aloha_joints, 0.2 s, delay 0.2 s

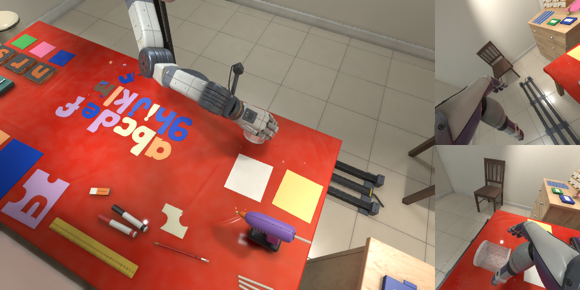R joints 45 38 1 60 63 -80 -6, 665 -435 129, 0 50 -86, 100 0 0, 96, tips 15 -12 123, 21 106 124, 4 106 125, -13 107 122, -28 104 102. L joints 112 2 -72 60 69 -98 55, 623 -50 464, 0 0 -100, -100 0 0, 96, tips 15 12 123, 21 -106 124, 4 -106 125, -13 -107 122, -28 -104 102. Torso joints 626. Base. Camera 756 -913 767, -23 45 -87, 89 46 1
[1.963, 0.028, -1.256, 1.056, 1.196, -1.704, 0.963, 1.00, 0.015, 0.012, 0.123, 0.021, -0.106, 0.124, 0.004, -0.106, 0.125, -0.013, -0.107, 0.122, -0.028, -0.104, 0.102, 0.786, 0.657, 0.018, 1.039, 1.094, -1.398, -0.112, 1.00, 0.015, -0.012, 0.123, 0.021, 0.106, 0.124, 0.004, 0.106, 0.125, -0.013, 0.107, 0.122, -0.028, 0.104, 0.102, 0.626, 0.000, 0.000, 0.000]

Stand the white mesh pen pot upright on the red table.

[1.963, 0.028, -1.256, 1.054, 1.196, -1.703, 0.962, 1.00, 0.015, 0.012, 0.123, 0.021, -0.106, 0.124, 0.004, -0.106, 0.125, -0.013, -0.107, 0.122, -0.028, -0.104, 0.102, 0.703, 0.627, 0.026, 1.076, 1.080, -1.333, -0.113, 1.00, 0.015, -0.012, 0.123, 0.021, 0.106, 0.124, 0.004, 0.106, 0.125, -0.013, 0.107, 0.122, -0.028, 0.104, 0.102, 0.626, 0.000, 0.000, 0.000]
